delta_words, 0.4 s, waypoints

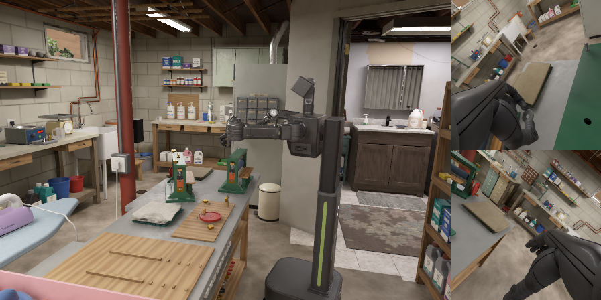R 262 366 2468, -18 98 -5, -97 -17 16, 80, tips 13 -7 104, 17 86 105, 3 85 105, -11 86 102, -23 85 87. L 15 403 2034, 5 100 1, 69 -2 -73, 8, tips 14 -24 91, 15 -51 92, 5 -37 55, -9 -35 48, -18 -35 43. Base. Camera 667, 0 20 98, 100 -2 0

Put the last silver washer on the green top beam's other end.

R right 0 open 1t500499500m500501500r500500500 L right 70 down 6 away 138 tipaway 1 cw 22 close 8t500495498i501505498m500500501r500500500l500500500 B500500500
